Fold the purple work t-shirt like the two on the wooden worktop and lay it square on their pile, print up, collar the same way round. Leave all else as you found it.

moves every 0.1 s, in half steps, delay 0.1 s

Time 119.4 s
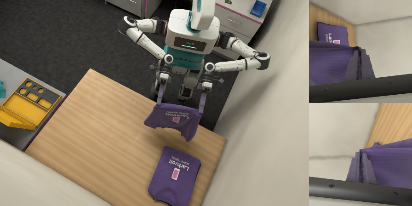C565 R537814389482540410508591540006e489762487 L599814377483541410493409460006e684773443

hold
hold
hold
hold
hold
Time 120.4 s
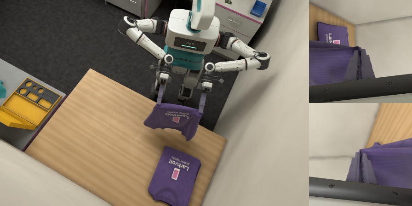C565 R537814389482540410508591540006e489762487 L599814377483541410493409460006e684773443

hold
hold
hold
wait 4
R500500496 L500500494
R500498490498502500500 L501500486498502500500
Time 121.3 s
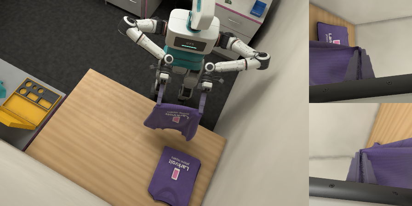C565 R537814389482540410508591540006e489762487 L599814377483541410493409460006e684773443

R501498482 L501500480
R501500478498502500500 L501500474498502502500
R501500474498502502500 L499498468496504502500
R501498470496504502500 L499498464496504502500
R501498466496504500500 L500498458496504502500
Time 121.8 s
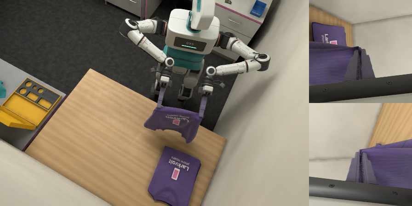C565 R537814383480538410508592537006e492763483 L599814369480538410492408463006e685776443

R502498462496504500500 L500500454496504500500
R500500458496504502500 L498498450494504500500
R502498456494504502500e527506475 L498498446494504502500e496508494
R502498454494504502500e529506475 L498498444494506502500
R502498452494504502500 L498496442494506502500
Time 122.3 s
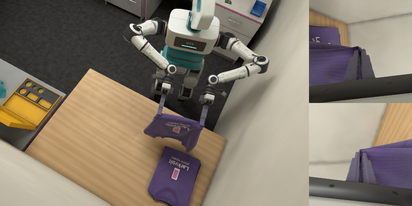C565 R538814372476535409509594534006e497765477 L598814356476535409491406466006e685778441

R502498450494504502500 L498498440494506504500
R502498450494506502500 L498500438496506504500
R502498450494506502500 L500498438494506502500
R502498450494504502500 L500496438494504502500
R502498450494504502500 L498498438494504502500e478510487
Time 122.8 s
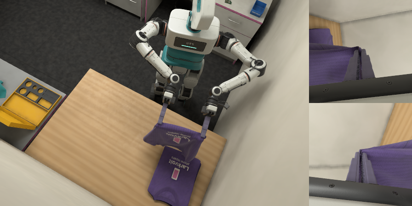C565 R538814358471530409509595528006e505769469 L598814339471530409491405471006e683783438

R502498450494506502500 L496496440494506502500
R502498452494506502500 L498498444494506502500
R504498456494504502500 L500500446494504504500
R502498458494502502500 L498498450494504504500
R502498460496502502500 L498496454496504502500
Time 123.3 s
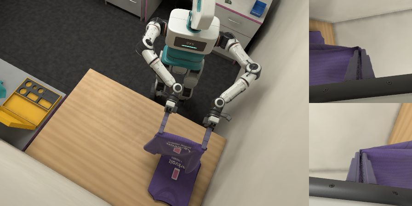C565 R539813345466525409509597523006e515776462 L598814323466525409492403477006e676787435

R501498466496504502500 L500498458496504502500
R503498470496504502500 L500498462496504502500
R501498474496502502500 L499500466
R501500478498502502500 L499498472498502502500
R501498482498502502500 L499498480
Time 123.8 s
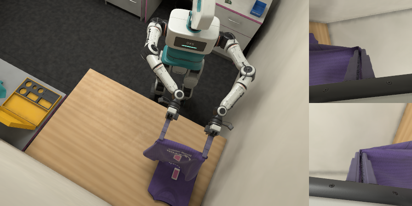C565 R539813336463522410508598520006e523782458 L597814312463522410492402479006e669790432

R502498488 L501498486498502500500
R500498494498500500500 L502498492498500500500
hold
hold
L500498500
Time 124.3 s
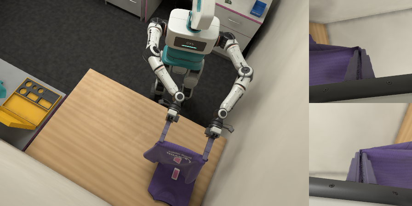C565 R539813333462521410508598519006e526784457 L597813309462521410492402481006e666791431

hold
hold
hold
Le504514498
R500500500 L498500500e508530496
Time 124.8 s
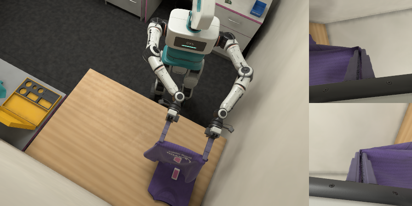C565 R539813333462521410508598519006e526784457 L597813309462521410492402481006e666791431

Le510536496
L502498498e508536496
Le506542496
Le504540498
L500500500498500502500e500540496
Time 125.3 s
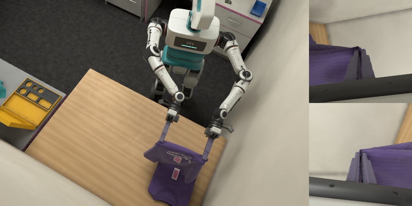C565 R539813333462521410508598519006e526784457 L597813309462521410492402480006e668800430

L500498500e500542498
Re504494502 Le496544500
Le490542498
L500498500498500500500e488542500
Le484542499
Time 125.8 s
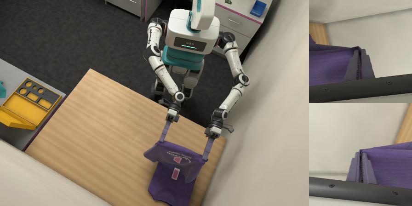C565 R539813333462521410508598519006e526783457 L597813309462521410492402481006e667813430

L500498500e482542501
Le480540503
Le474540503
Le472538505
Le470532503
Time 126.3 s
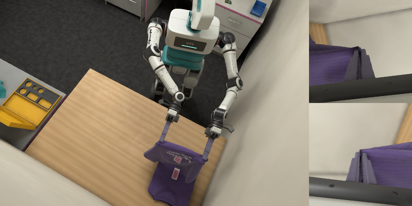C565 R539813333462521410508598519006e526783457 L597813309462521410492402481006e660824430

L500496498e466530505
Le460530506
Le462526506
L502500500
hold
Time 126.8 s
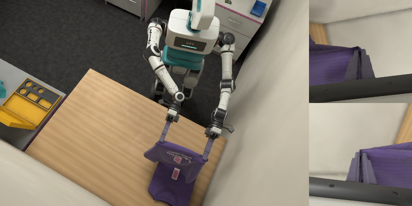C565 R539813333462521410508598519006e526783457 L597813309462521410492402481006e653830432

hold
hold
hold
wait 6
B504500500
B514500500
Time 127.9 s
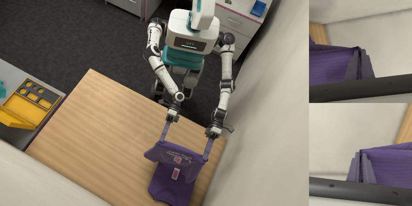C565 R539813333462521410508598519006e526783457 L597813309462520410492402481006e652830432

B527500500
B539500500
B549500501
B557500501
B561500501
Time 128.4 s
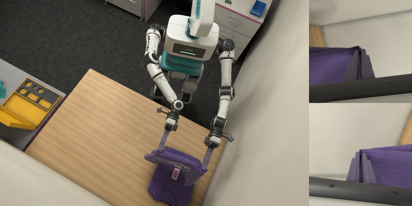C565 R536813314462521410508598519006e522783434 L594813290462520410492402481006e648830410

B561500500
B558500500
B552500500
B544500501
B534500501
